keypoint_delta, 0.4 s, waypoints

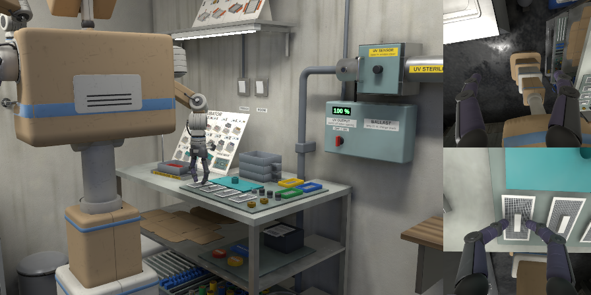R -92 427 1641, 1 100 0, 64 0 -77, 29, tips 0 -23 146, 0 23 146. L -721 60 1520, 0 100 1, 82 0 58, 126, tips 0 75 146, 0 -74 147. Base. Camera 458, 0 18 98, 100 1 0

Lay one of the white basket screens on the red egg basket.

R500501500506500493493500508t500506500i500494500 L500500499500500503500501502 B500500500
